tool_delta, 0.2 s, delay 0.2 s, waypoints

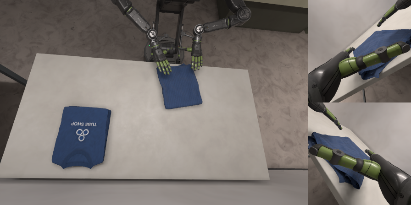R 149 897 562, 18 92 -35, 41 -39 -82, 96, tips 123 3 33, 27 143 97, 5 152 103, -18 145 97, -39 125 83. L 361 895 606, 0 92 -38, 3 38 92, 96, tips 123 -3 33, 27 -142 99, 5 -151 105, -18 -145 98, -38 -125 83. Base. Camera 1740, 9 95 31, 100 -10 0

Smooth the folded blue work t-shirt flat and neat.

R482515528t500499500i500500500m500500500r500500500l500500501 L499480530500500500500t500500500i500500500m500501501r500500500l500500501 B500500500
